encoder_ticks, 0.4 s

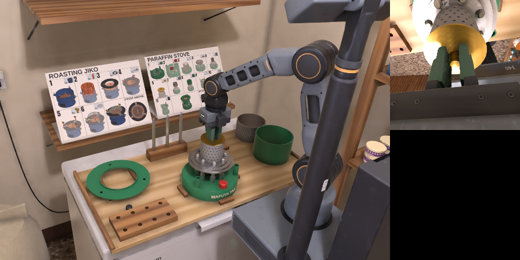R joints -19 7 117 0 55 20, 413 125 235, 0 0 -100, -1 -100 0, 15. Torso joints 567. Base. Camera -493 789 925, 72 -47 -52, -52 -85 5
1827,2132,3385,2049,2672,2274,15,567,0,0,2048

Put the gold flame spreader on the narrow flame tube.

1827,2133,3386,2049,2670,2269,28,566,0,0,2048
